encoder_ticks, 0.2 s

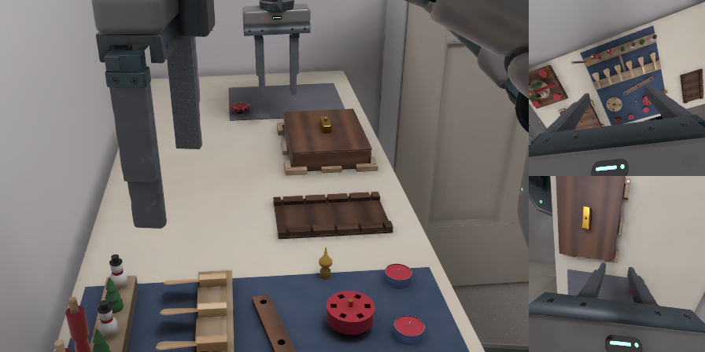R joints 126 51 -109 100 114 -95 -53, 568 -327 89, -1 1 -100, 98 18 0, 52. L joints 151 37 -138 63 132 -107 13, 583 431 303, 0 0 -100, 0 -100 0, 128. Torso joints 391. Base. Camera 438 910 563, 11 -87 -48, -99 -12 -3
3478,2627,808,3190,3340,964,1441,52,3762,2463,478,2765,3545,825,2193,128,391,0,0,2048

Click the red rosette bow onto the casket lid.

3446,2607,796,3039,3305,951,1311,52,3761,2462,478,2762,3545,824,2192,128,391,0,0,2048
